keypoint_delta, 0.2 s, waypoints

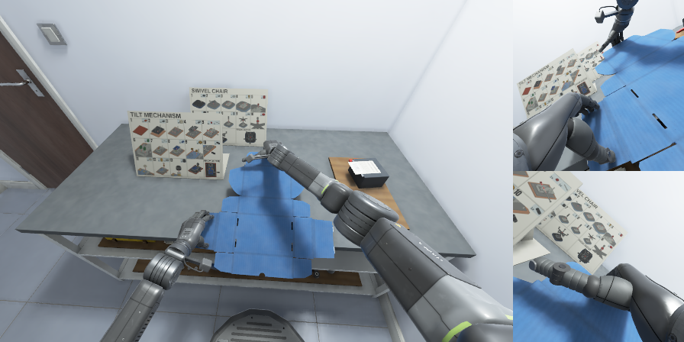R 48 565 635, -4 94 34, -10 -35 93, 9, tips 120 12 55, 20 35 108, 6 38 105, -10 38 106, -26 47 102. L -176 652 333, 20 89 42, -6 44 -90, 85, tips 14 2 125, 21 -97 126, 4 -100 125, -12 -99 122, -28 -99 105. Base. Head 4 45. Camera 1441, 0 71 70, 100 0 0

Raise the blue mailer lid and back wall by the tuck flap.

R500501495499501495499498503t500500500m500500500r500500501l506499498 L500507500500501497500497505t501500500i500501500m500500500r500500500l500500500 B500500500
